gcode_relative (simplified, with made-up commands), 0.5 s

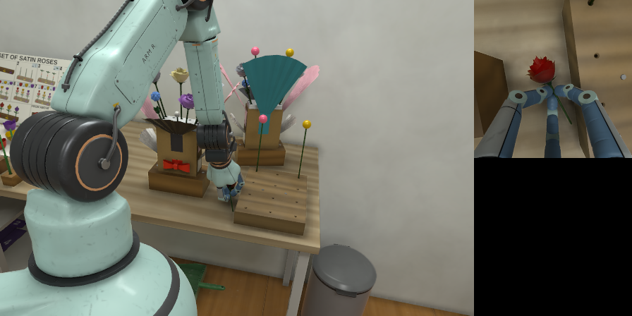R 297 -359 -22, 27 -29 -92, -90 -41 -14, 4, tips 0 -9 145, 10 6 146, -9 4 146. Base. Camera -524 -73 570, 83 -31 -47, -31 -95 7

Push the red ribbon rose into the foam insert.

G91 G1 X-2.6 Y2.7 Z9.4 A0.0 B0.0 C0.0 S0.0
